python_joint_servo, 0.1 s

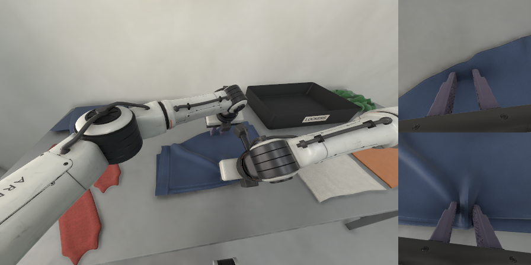R joints 94 44 -104 140 57 -83 98, 387 -140 20, 44 2 -90, 4 -100 0, 33. L joints 88 -18 -94 48 66 -77 72, 592 -134 24, 44 2 -90, 4 -100 0, 33. Torso joints 267. Base. Head -6 43. Camera 152 -8 442, 73 -7 -68, -10 -100 0
right.servo_j([1.645, 0.764, -1.815, 2.442, 1.001, -1.449, 1.705])
right.gripper.move(0.033)
left.servo_j([1.528, -0.312, -1.646, 0.837, 1.151, -1.338, 1.257])
left.gripper.move(0.033)
torso.move(0.267)
base.move(0.000, 0.000, 0.000)
head.move(-0.100, 0.750)

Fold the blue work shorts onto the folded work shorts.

right.servo_j([1.641, 0.763, -1.819, 2.441, 0.994, -1.447, 1.707])
right.gripper.move(0.028)
left.gripper.move(0.029)
